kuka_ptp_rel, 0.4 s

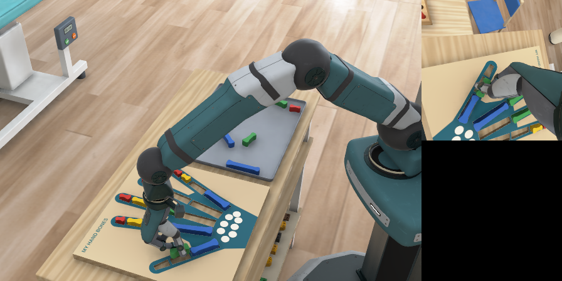R joints -2 46 81 53 3, 603 36 46, -60 1 -80, 80 -1 -60, 0, tips 48 43 120, 20 45 120, 5 41 64. Torso joints 530. Base. Camera 727 819 1001, -19 -75 -64, -97 25 0

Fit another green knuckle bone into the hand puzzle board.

PTP_REL {A1 -0.04, A2 0.10, A3 0.07, A4 -0.18, A5 0.04}
